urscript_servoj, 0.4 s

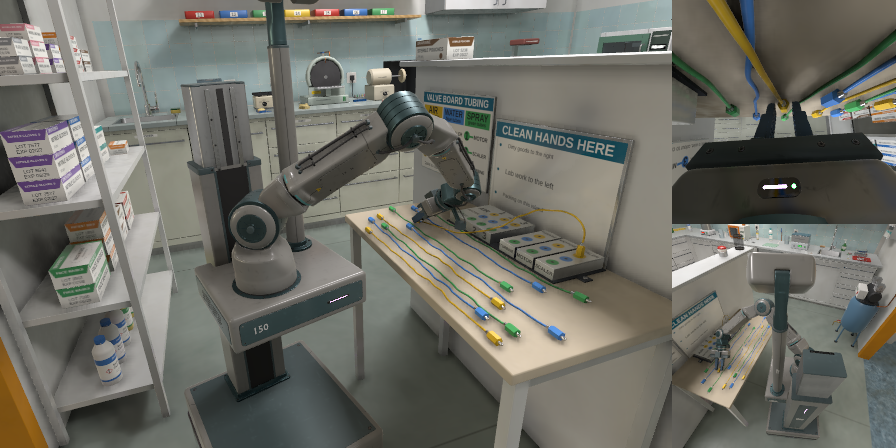R joints -52 54 39 92 23 54 63, 9 544 724, -77 -2 -64, 4 -100 -2, 23. Torso joints 320. Base. Camera 884 -295 1193, -79 48 -37, 53 84 -5
servoj([-0.9000, 0.9357, 0.6878, 1.6119, 0.3931, 0.9491, 1.0960])
rq_move(202)
set_torso([0.320])
set_base([0.000, 0.000, 0.0000])

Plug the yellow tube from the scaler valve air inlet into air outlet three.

servoj([-0.9174, 0.9055, 0.6758, 1.6072, 0.3734, 0.9633, 1.1148])
rq_move(255)
set_base([0.000, 0.000, -0.0003])
